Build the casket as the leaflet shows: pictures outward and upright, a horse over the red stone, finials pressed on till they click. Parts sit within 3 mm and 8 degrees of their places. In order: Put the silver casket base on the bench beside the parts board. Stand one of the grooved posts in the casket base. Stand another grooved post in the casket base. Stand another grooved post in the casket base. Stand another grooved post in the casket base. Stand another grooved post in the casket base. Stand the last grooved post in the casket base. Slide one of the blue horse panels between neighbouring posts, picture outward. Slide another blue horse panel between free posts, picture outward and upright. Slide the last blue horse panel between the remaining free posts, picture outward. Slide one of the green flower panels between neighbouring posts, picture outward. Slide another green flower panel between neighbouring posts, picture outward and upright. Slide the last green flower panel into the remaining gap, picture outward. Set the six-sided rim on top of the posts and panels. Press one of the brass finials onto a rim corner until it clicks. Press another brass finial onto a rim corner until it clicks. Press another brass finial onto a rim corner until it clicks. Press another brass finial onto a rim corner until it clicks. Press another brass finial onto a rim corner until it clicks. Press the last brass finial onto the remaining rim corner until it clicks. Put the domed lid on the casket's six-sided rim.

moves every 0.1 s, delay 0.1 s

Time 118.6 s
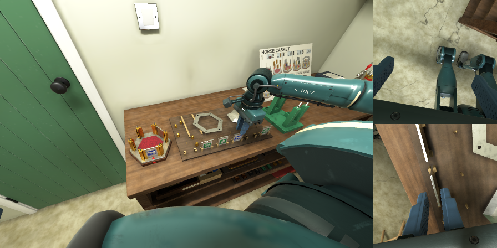C544 R556605345500600500472500596018e615542299 L411570256500600500587500549110e391492187 E471543

R500515501
R499516500
R500516500
R500515500
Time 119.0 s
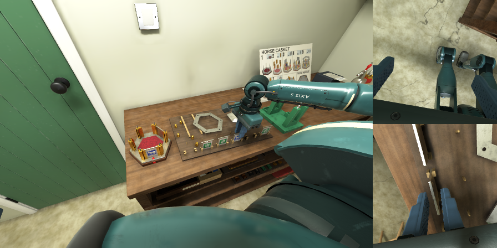C544 R556612345500600500471500596018e615543300 L411570256500600500587500549110e391492187 E471543

R500509500
hold
R500500500
R500500500500500500482
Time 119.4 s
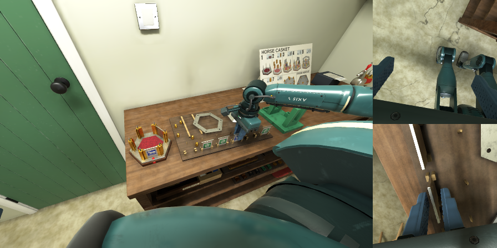C544 R556614345500600500471500596017e614543300 L411570256500600500587500549110e391492187 E471543

hold
hold
hold
hold
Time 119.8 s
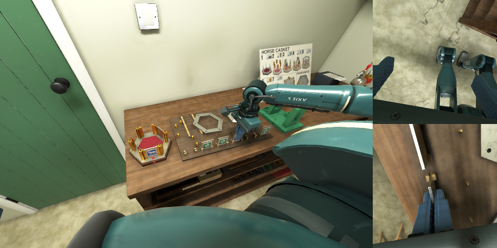C544 R556614345500600500471500596002e614543300 L411570256500600500587500549110e391492187 E471543

hold
R500490500
R499478500
R495464500500502501500
R489456500500506501500
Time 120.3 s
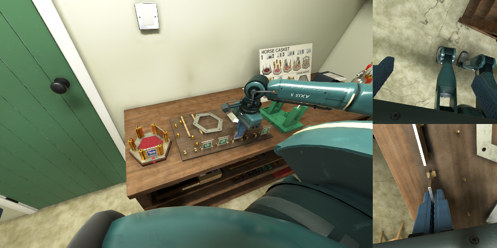C544 R555606345500600500472500596002e615542300 L410570256500600500587500549110e391492187 E471543

R477453499500512500500
R465456498500519500500
R453465498499525500500e472499537 Le501500500
R446474498499529500500
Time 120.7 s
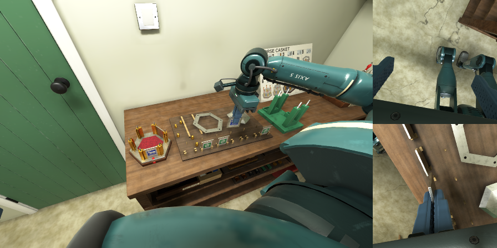C544 R539586345500600500503500600002e608542309 L411570256500600500587500549110e391492187 E471543

R441483498500532499500
R440491497500533500500
R439495498500534500500
R438498497500535500500
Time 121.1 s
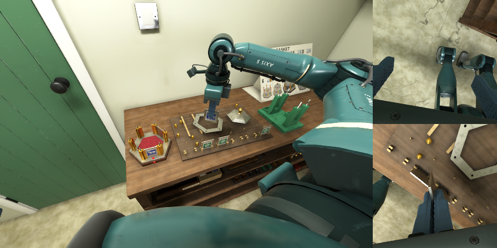C544 R517582344500600499543500590002e589541326 L410570256500600500587500549110e391492187 E471543

R438502497501534500500e445496526
R439504497501534501500e447494520
R439504498501534501500
R438505498500534501500
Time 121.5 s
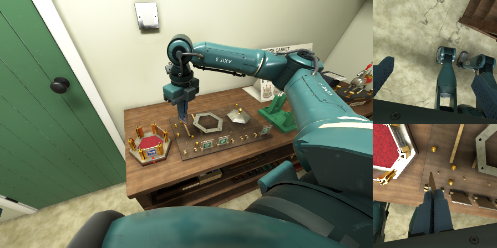C544 R491583342500600500581500559002e565539336 L411570256500600500587500549110e391492187 E471543

R438507498500534501500
R439508497501534501500
R441508497501533500500
R444509498500531500500
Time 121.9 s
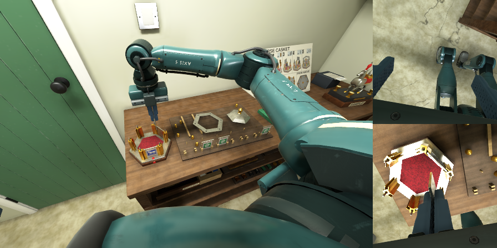C544 R465586341500600500599500515002e540539338 L411570256500600500587500549110e391492187 E471543

R451511499500527501500
R462513499501522501500
R477515500501514501500
R489516501
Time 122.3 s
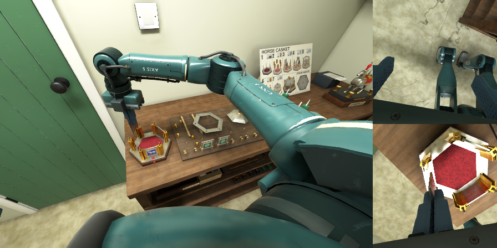C544 R449591340500600500599500483002e524541334 L411570256500600500587500549110e391492187 E471543

R497511501500502501500
R500504500500501500500
hold
hold
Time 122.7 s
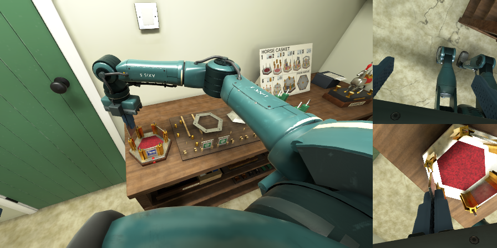C544 R448594341499600500598501481002e523543334 L411570256500600500587500549110e391492187 E471543

R500500501
R499502501
R499504502499500500500
R499505501
R500505500
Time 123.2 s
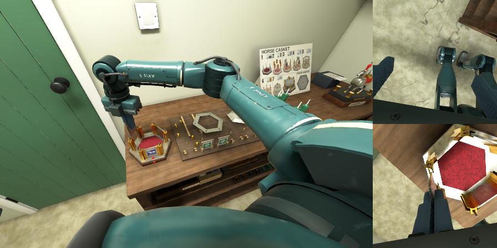C544 R448595341499600499598501481002e523543334 L411570256500600500587500549110e391492187 E471543

R500506500
R500506500
R500506500
R500506500
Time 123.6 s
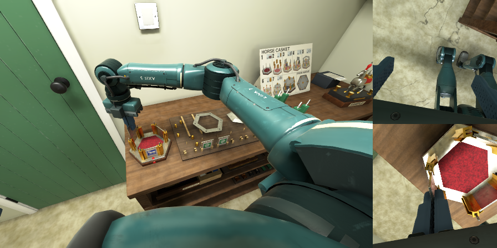C544 R447597341499600499598501481002e523545334 L411570256500600500587500549110e391492187 E471543

R500506500
R500505500
R500505500
R500505500
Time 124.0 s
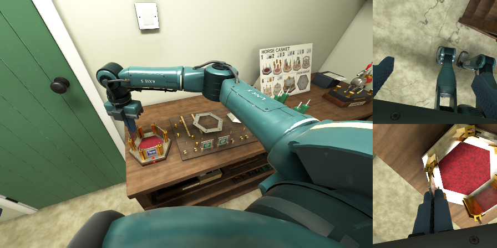C544 R447600341499600499598501481002e523546334 L411570256500600500587500549110e391492187 E471543

R500506500
R500506500
R500506500
R500506500
